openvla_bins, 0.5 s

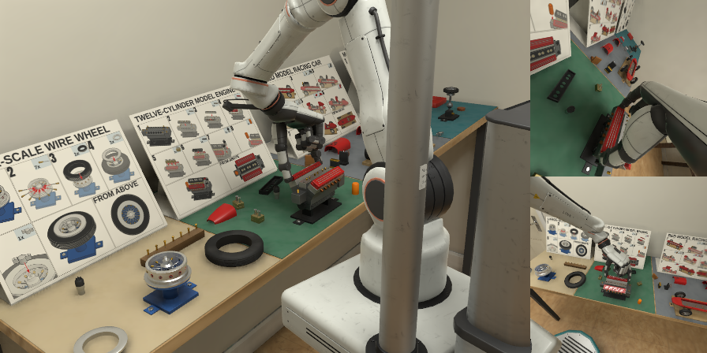R 100 -27 1423, 25 94 22, 64 -33 69, 79, tips 21 -1 177, 22 133 179, 9 64 89, -14 61 80, -32 60 72. Base. Camera 641, -5 -92 -38

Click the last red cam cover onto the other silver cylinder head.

133 137 128 128 128 128 120 129 129 128 128 128 128 128 128 128 128 128 128 128 128 128 128 128 128
